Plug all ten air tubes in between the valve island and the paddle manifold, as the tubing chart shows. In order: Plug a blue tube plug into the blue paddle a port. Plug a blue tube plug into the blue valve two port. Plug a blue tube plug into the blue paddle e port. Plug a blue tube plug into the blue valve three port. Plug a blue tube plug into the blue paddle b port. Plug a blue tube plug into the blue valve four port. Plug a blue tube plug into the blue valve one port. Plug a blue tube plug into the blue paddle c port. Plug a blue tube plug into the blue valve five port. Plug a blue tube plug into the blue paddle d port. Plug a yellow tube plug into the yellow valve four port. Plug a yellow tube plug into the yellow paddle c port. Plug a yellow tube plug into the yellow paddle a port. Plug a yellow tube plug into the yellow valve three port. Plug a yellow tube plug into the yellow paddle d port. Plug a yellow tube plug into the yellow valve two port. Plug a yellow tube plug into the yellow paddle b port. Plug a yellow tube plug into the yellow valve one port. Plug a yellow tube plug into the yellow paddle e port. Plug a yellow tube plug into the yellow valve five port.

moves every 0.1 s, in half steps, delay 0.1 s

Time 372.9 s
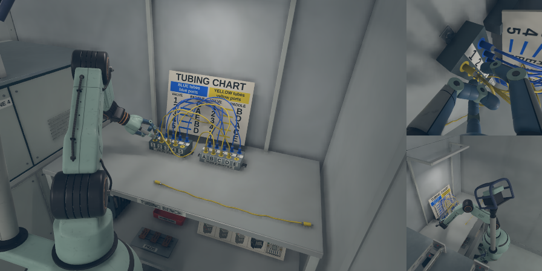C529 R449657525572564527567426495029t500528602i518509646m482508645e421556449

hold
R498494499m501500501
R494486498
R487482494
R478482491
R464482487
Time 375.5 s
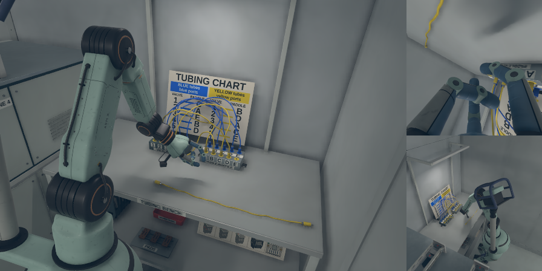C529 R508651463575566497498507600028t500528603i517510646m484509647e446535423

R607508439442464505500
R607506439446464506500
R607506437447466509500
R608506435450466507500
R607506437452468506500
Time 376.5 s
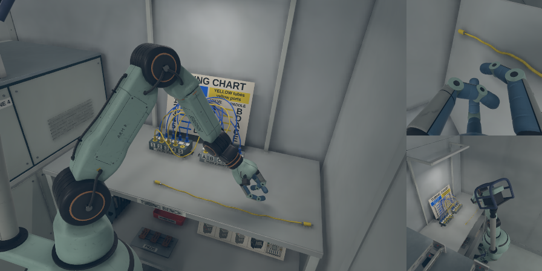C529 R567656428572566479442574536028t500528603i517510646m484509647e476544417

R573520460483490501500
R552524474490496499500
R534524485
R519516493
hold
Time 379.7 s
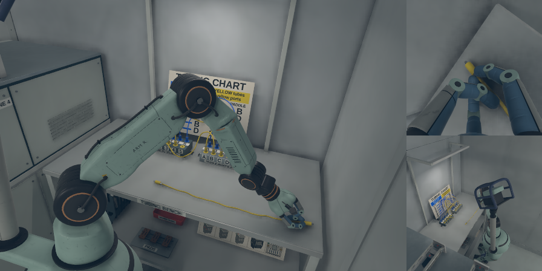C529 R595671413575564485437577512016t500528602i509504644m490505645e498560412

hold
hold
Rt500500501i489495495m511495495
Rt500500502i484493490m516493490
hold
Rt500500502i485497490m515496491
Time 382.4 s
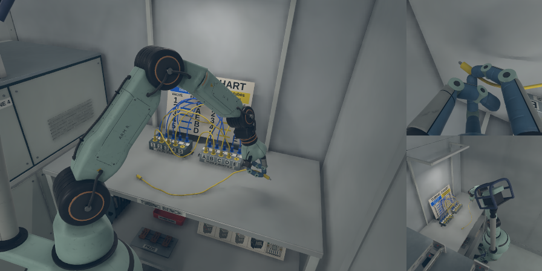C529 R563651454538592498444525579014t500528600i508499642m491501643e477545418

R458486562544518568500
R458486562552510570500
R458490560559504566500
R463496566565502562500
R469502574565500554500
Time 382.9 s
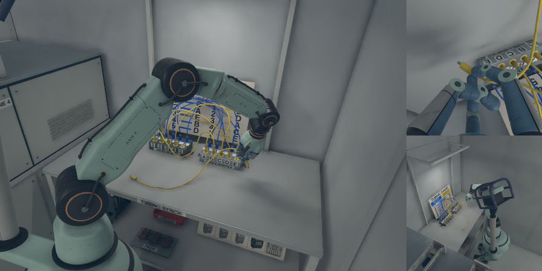C529 R548646474478588542463453580014t500528600i508499642m491501643e492556416

R486512573557500539500
R499522565545500524500
R506524550526500512500
R508520536511500505500
R507512519
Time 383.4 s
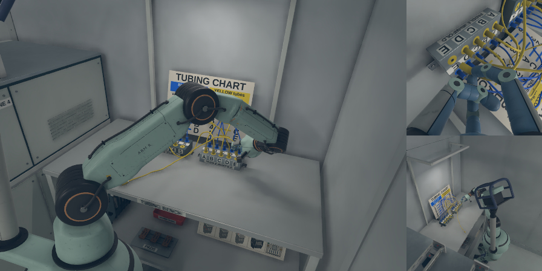C529 R545649491458559569479419555014t500528600i508499642m491501643e501569418

hold
R500502500
hold
hold
hold
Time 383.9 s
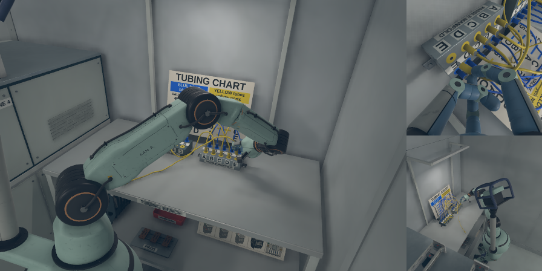C529 R545650494458557570480418554014t500528600i508499642m491501643e502572420

hold
hold
hold
hold
hold
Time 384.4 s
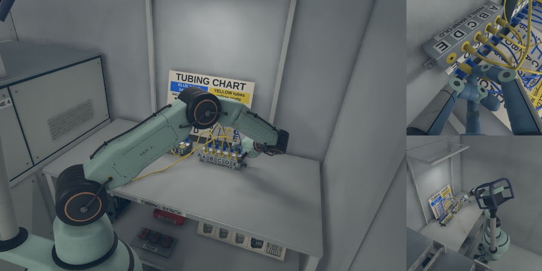C529 R545650494458557570480418554014t500528600i508499642m491501643e502572420

hold
hold
R501506498
R501510496
R501512496
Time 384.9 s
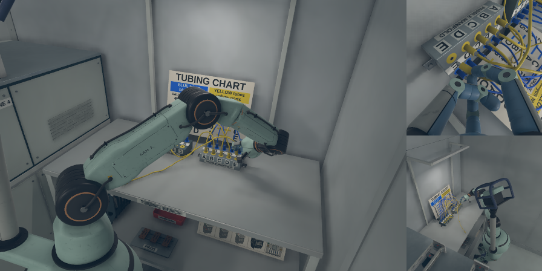C529 R545651494458557570480418554014t500528600i508499642m491501643e503572420

R501512498
R500512500
R500510500
R501506496
R504502493499500502500
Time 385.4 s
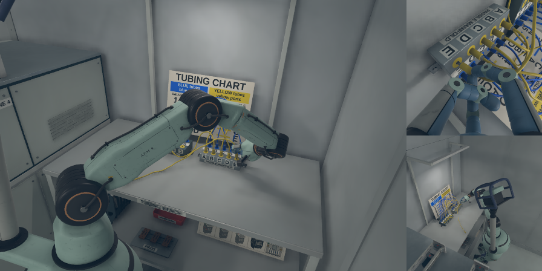C529 R546654493458557570480418554014t500528600i508499642m491501643e504574420

R505502491
R504502493497500501500
R504500495
hold
hold
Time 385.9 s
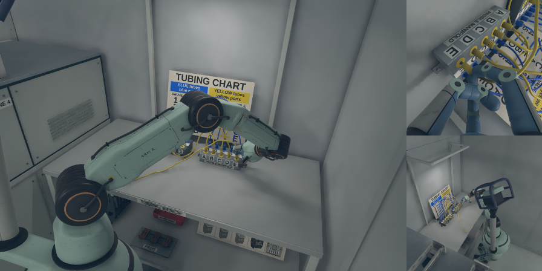C529 R546654492457557570481419555014t500528600i508500642m491502643e504574419

hold
hold
hold
hold
hold
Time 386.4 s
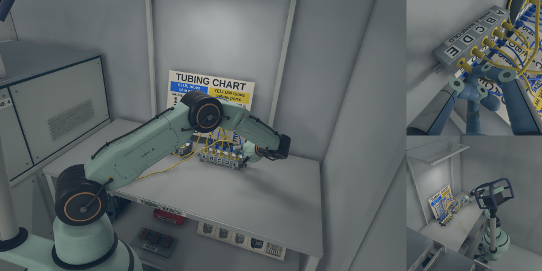C529 R547654492457557570481419555014t500528600i508500642m491502643e504574419

hold
hold
R499502502
R499504502
R500510500
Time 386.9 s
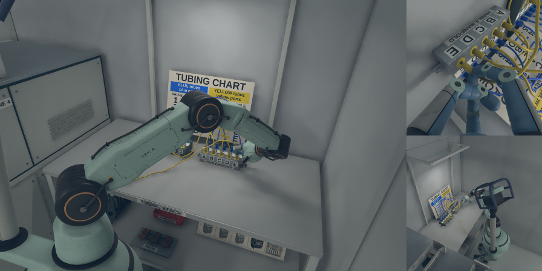C529 R546654492457557570481419555014t500528600i508500642m491502643e504574419

R501514498
R501518498
R501520498
R501520498t500500503
R502518501
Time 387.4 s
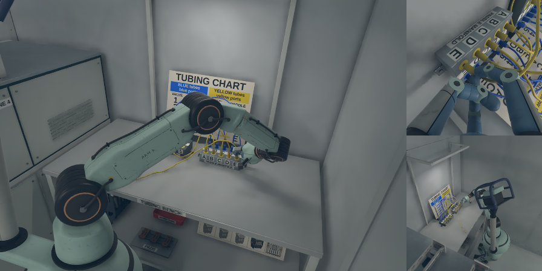C529 R547656491457557570480418554016t500528600i509504643m492506644e505576419

Rt500500499
R499510502i485493490m513492491
R499498504
R497488503
R497488503
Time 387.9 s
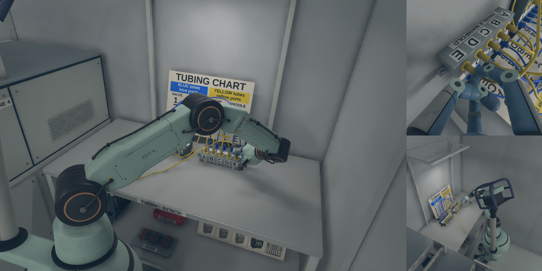C529 R547657492457557570481418555015t500528600i508503643m492505644e505576419

hold
hold
hold
Rt500500503i508505500m493504499
Ri507505499
Rt500499500i507505499m493505499
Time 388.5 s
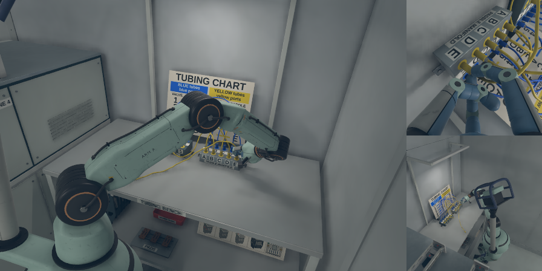C529 R546655492457557570481419555015t500528601i509499640m490501641e504575419

Rt500500498i511508504m490508503
Ri506507505m495506504
Ri501505504m499504504
Ri498503503
Rt500500501m503500502
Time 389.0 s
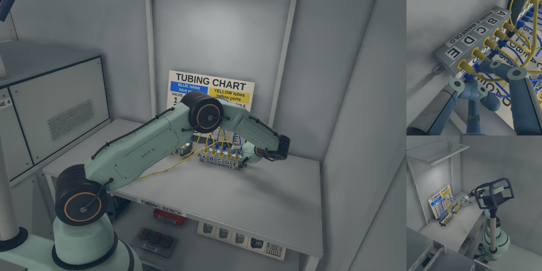C529 R546655492457557570481419555030t500528600i518509645m482509646e504575419

Rt500500502
hold
Rt500500502m501500500
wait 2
R503494499
R504486495
R506482487
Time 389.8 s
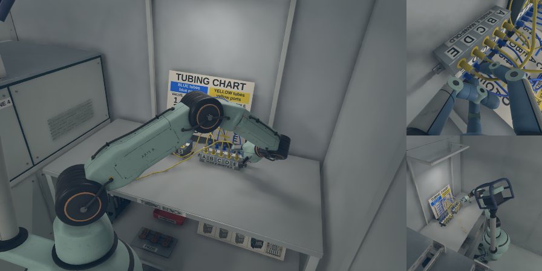C529 R547654492457557570481419555028t500528603i517510646m483509647e504575419

R511482478
R521484467
R528482458
R530482451
R525484445499502502500
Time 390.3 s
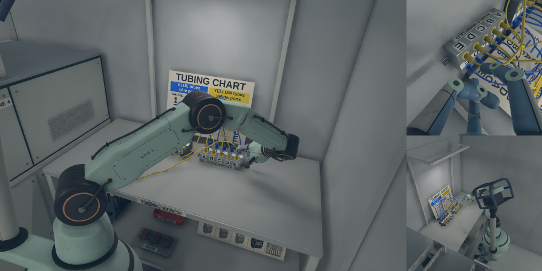C529 R553649482457557570480419555028t500528603i517510646m483509647e506573414

R500480433495506509500
R466476427488510517500
R424482447473516533500
R390492476457520550500
R376496495447524555500
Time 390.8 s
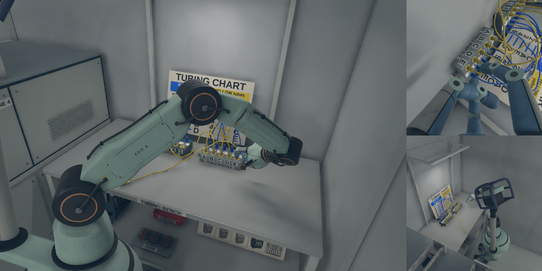C529 R543644467453559566502426567028t500528603i517510646m484509647e502563408

R375498499439526556500
R374498501433526555500
R376500501428526549500
R375502503424526541500
R374504503420526536500
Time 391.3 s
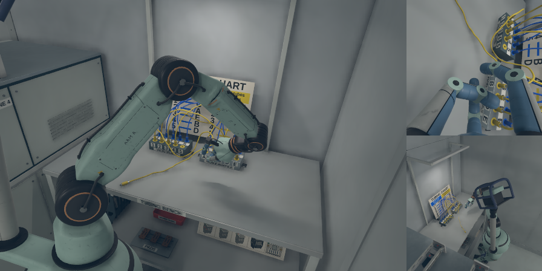C529 R508644466437565542547489588028t500528603i517510646m484509647e487550413

R375506503418526527500
R374508503418522521500
R375514503422518514500
R375520505427512507500
R379528505432506502500
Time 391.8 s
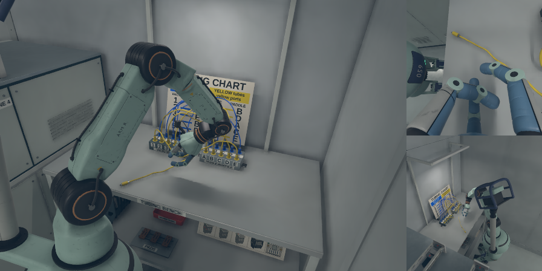C529 R473647465429570504559557557028t500528603i517510646m484509647e471543421

R388534503440500498500
R406542500453496498500
R428546497465496500500
R454542494480498502500
R473534494493498502500
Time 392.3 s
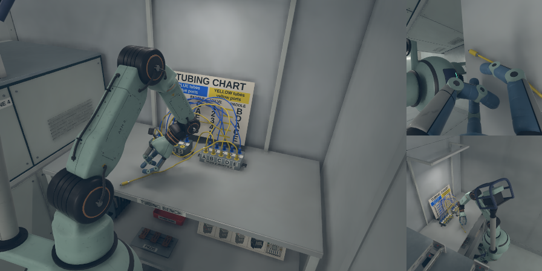C529 R447658464430565471560576526028t500528603i517510646m484509647e462548435

R487520496
R496506499500500500500
hold
hold
R489504496503496499500
R475506492504492495500
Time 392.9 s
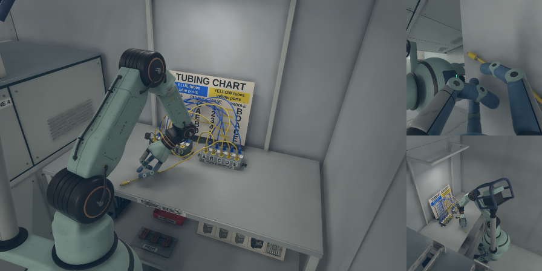C529 R445661463430564469559577525028t500528603i517510646m484509647e462551438

R466508489505486491500
R462512488505484489500
R466518489504488493500
R473520492503494497500
R481522492
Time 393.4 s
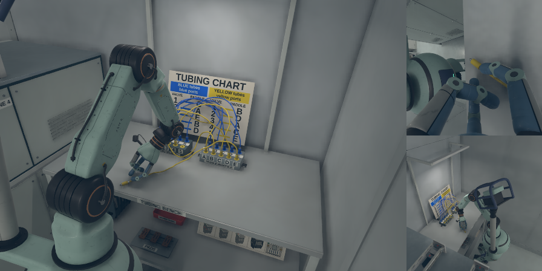C529 R436665460438570465561571535028t500528603i517510646m484509647e455549438

R489522495
R494520498
R498516499
R500510500
Ri500501501m499502500
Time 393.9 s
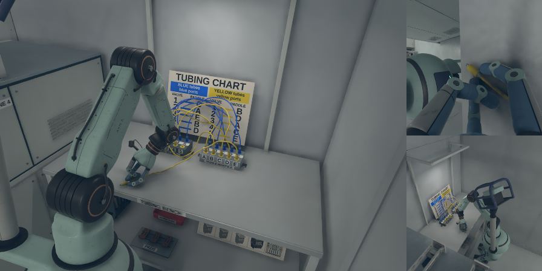C529 R434670459439571465561571536027t500528603i517509646m484508646e455551441

Ri500503502m499505501
Ri500506503m498507502
Ri490499501m510499501
Ri483493491m516494493
Ri484494491
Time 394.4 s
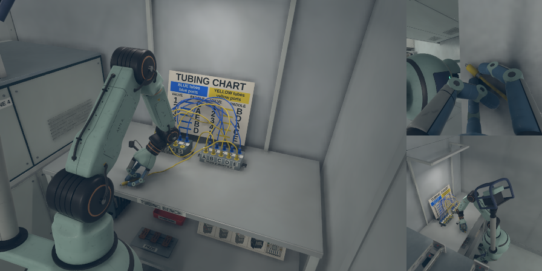C529 R434670459439571465561571536025t500528603i515507647m484507646e455551441

Ri489497493m509498495
Ri492501496m506501497
hold
Rt500500499i493501497m507501497
hold
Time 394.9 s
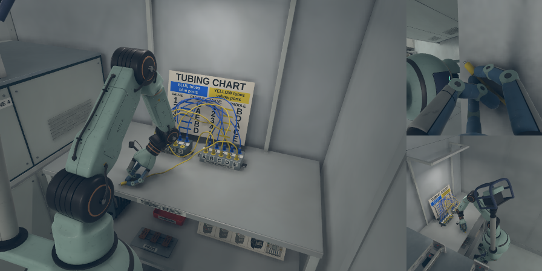C529 R434671459439571465561571536017t500528603i508504644m489505645e455551441

hold
hold
Rt500500499i485492489m515492490
hold
Rt500500501i485493490
Ri486498492m514498493
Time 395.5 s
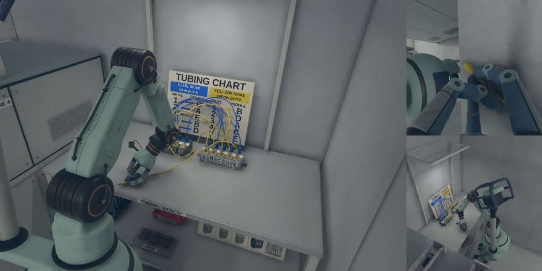C529 R434671459439571465561571536015t500528601i508501642m490501643e455551441

Rm514500493
hold
Rt500500498
hold
hold
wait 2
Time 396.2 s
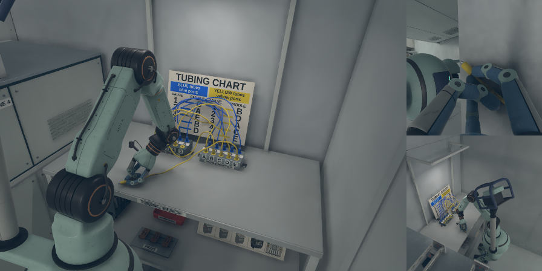C529 R434671459439571465561571536015t500528601i508500642m490500643e455551441

R502478501
R504452501503500499500
R510426501517498499500
R518404503534494498500
R528388504550490494500
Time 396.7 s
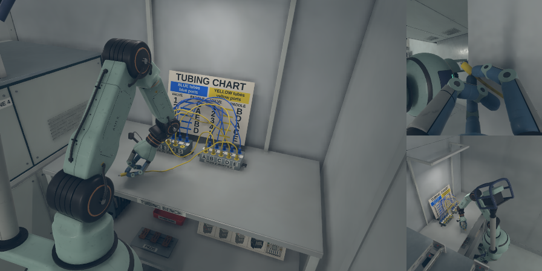C529 R435659459440574471561567543015t500528601i508500642m490501643e453544434

R537380507559486491500
R547380510565482485500
R552384514567480481500
R559386520567474475500
R563394526564472470500
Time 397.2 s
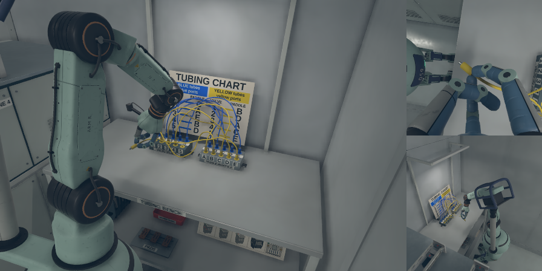C529 R448626464452587512556520580015t500528601i508500642m490501643e439525399

R568402531559472466500
R574408538551472463500
R582414546545472462500
R585426556538474464500
R590442568531476468500
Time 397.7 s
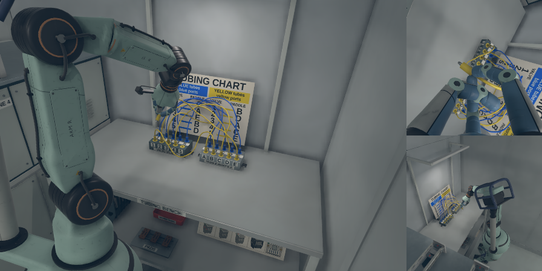C529 R469600475473584547529461587014t500528601i508500642m490501643e429522385

R588466575523480474500
R565514575514488483500
R534564565507494492500
R502602549
R479620533
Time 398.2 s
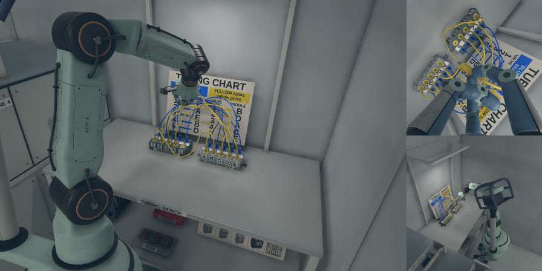C529 R486603494480581556509445583014t500528601i508500642m490501643e441525398

R475624532506502500500
R482618536513502498500
R491596535521500494500
R497574530526500491500
R500560527528502490500
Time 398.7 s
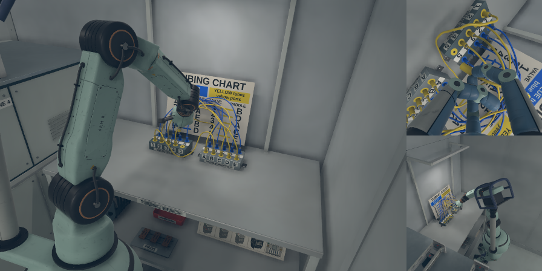C529 R482632504482574565507435576014t500528601i508500642m490502643e450530410

R502558528528502490500
R505562531526500491500
R508562534521500494500
R508554528514502496500
R503542518
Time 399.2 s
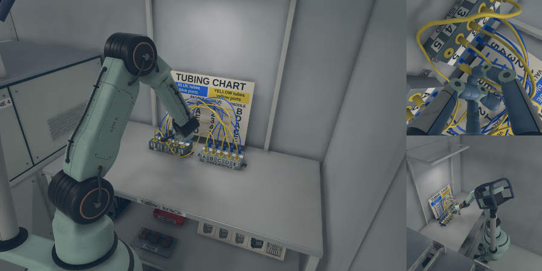C529 R485648514489558581501419558014t500528601i507500642m491502643e460540425

R500524508502500501500
hold
hold
hold
hold
R495504496
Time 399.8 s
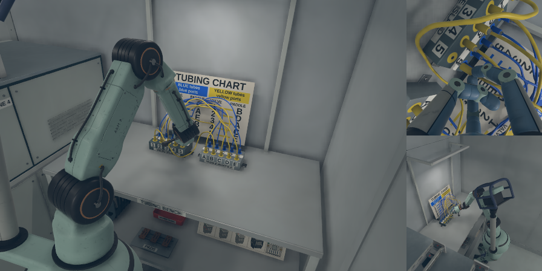C529 R485651515488557581501418558014t500528601i507500642m491502643e461542427

R494510494
R495512496
R498512499
R500512500
R501510498
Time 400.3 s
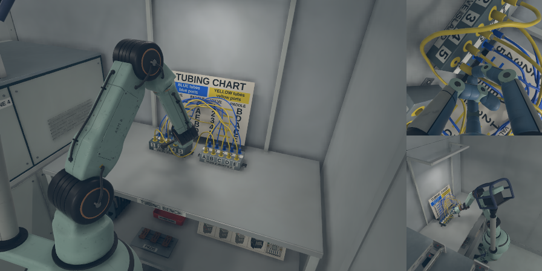C529 R484653514488557581501418558014t500528601i507500642m491502643e462543428

R501506496499500502500
R502502494
R502502492499500504500
R502500492500500506500
R502500494
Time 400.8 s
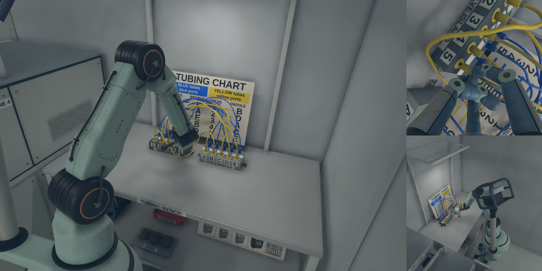C529 R484654513487557581503419558014t500528601i507500642m491502643e463544428

hold
hold
hold
hold
R501502503
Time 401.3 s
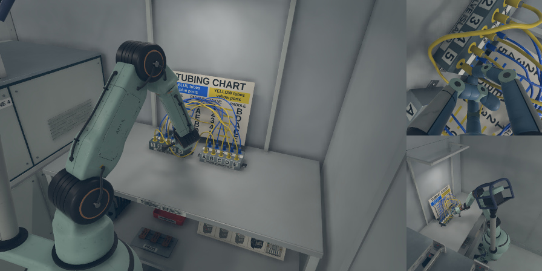C529 R484654512486557581504418558014t500528601i507500642m490502643e463544428

R503504503
R502510501
R501514498
R501518498t500500502
R501520498t500500499i486496492
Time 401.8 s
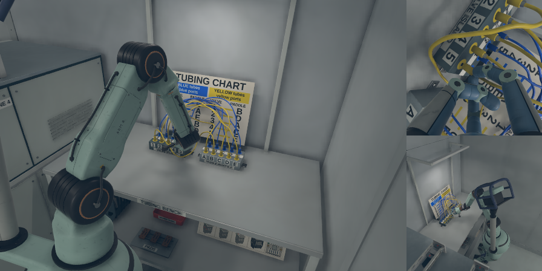C529 R484656513486556581504418557015t500528601i508502642m491505643e464545429

R501520498i486494491m512494492
R502516501m512492492
R502512501
R499510502t500500501
R499500502
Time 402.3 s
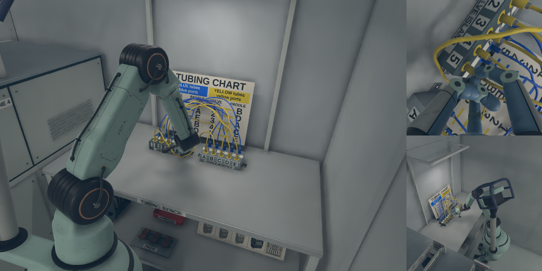C529 R485657512486556582504418557016t500528600i508504643m491506644e465546430

R501488504
R499488504498500499500t500500502
Ri487498492m513497493
R501496498i487501493
Rt500500498m513500493
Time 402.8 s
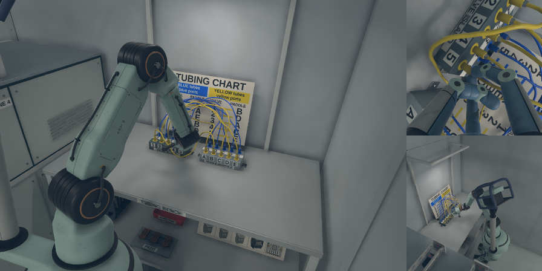C529 R484656513487557581504419558014t500528602i507499641m490500643e464545429

Ri507504502m496503499
Ri508504499m493504499
hold
Ri509506501m491506501
Rt500500501i506507504m495505503
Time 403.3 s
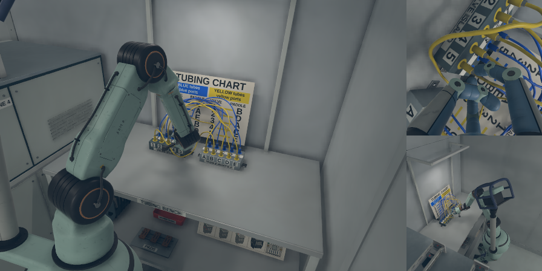C529 R485655513487557581504419558021t500528600i513502641m486503641e464545429

Ri502506505m499504504
Rt500500502m502502503
Ri499502502m502501502
Ri499501501m502501501
hold
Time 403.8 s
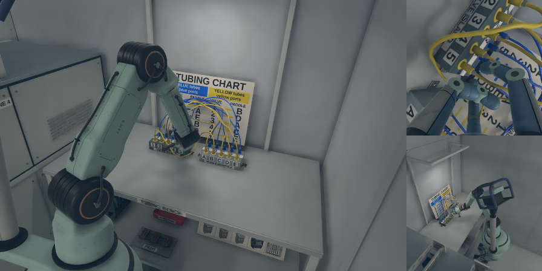C529 R485656513486557581504419558029t500528602i517510646m483509646e464545429

hold
R500498494
R502494486
R504492474
R506492460
R507492444
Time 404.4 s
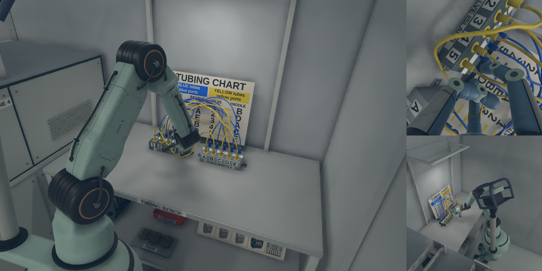C529 R485655510487557581504419558028t500528602i517510646m484510646e464543427

R508492433
R509492430
R511488430500500500500
R514462433501506496500
R520434435504512493500
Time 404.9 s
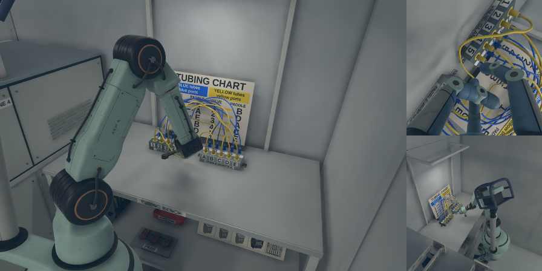C529 R488652492487557581504418558028t500528602i517510646m484510646e464538418

R534420437506518487500
R550420440507520483500
R553432451509520484500
R547442462507516485500
R536452471505512489500
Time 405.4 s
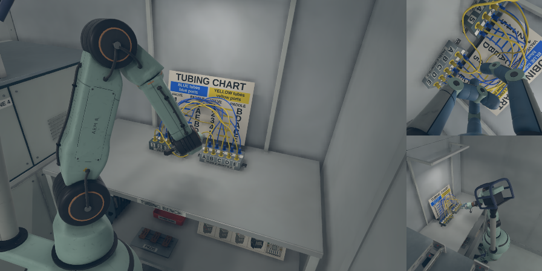C529 R499632475507552585503414552029t500528602i517510646m484510646e451527402

R525466480504508493500
R513482491501504496500
hold
hold
hold
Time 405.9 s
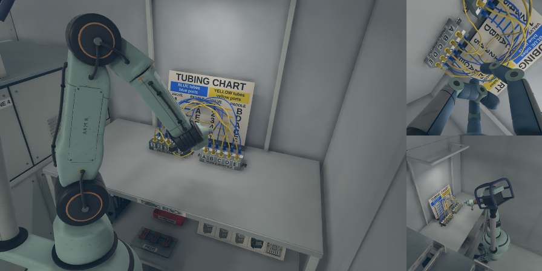C529 R505624471515549586501413549029t500528602i517510646m484510646e446525397

hold
hold
hold
hold
hold
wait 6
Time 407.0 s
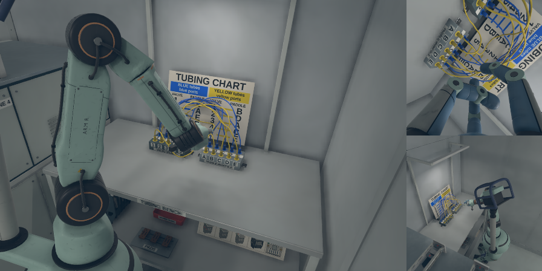C529 R505625471515549586501413549028t500528602i517510646m484510646e446525397

hold
hold
hold
hold
hold
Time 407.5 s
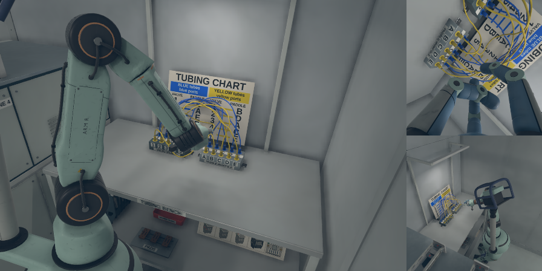C529 R505625471515549586501413549028t500528602i517510646m484510646e446525397

done
